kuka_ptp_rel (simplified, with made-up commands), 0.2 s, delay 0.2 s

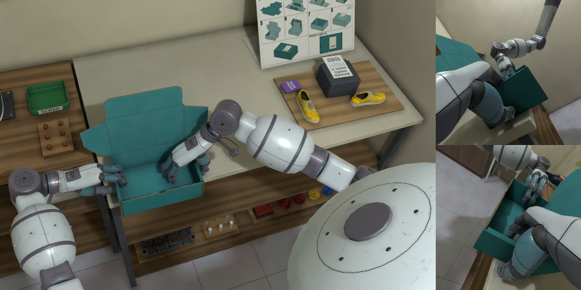R joints 72 24 -53 90 72 -73 -38, 705 34 824, 0 -2 -100, 9 100 -2, 69, tips 21 15 153, 29 107 155, 6 101 154. L joints 54 26 -2 66 102 -98 -86, 723 258 837, 2 -66 -75, 0 75 -66, 19, tips 21 -43 152, 30 -88 155, 6 -77 153. Torso joints 465. Base. Camera -12 283 1995, 54 -26 -80, -35 -94 7

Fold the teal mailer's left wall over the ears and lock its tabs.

R: PTP_REL {A1 0.04, A2 -0.03, A3 0.00, A4 -0.08, A5 0.02, A6 -0.01, A7 -0.04}
R: GRIP(65.8)
R: SET_index({index_x 0.9, index_y -2.2, index_z -0.1})
L: PTP_REL {A1 0.08, A2 -0.02, A3 -0.08, A4 -0.39, A5 -0.05, A6 -0.03, A7 -0.31}
L: GRIP(1.1)
L: SET_middle({middle_x -0.6, middle_y 0.9, middle_z -0.9})
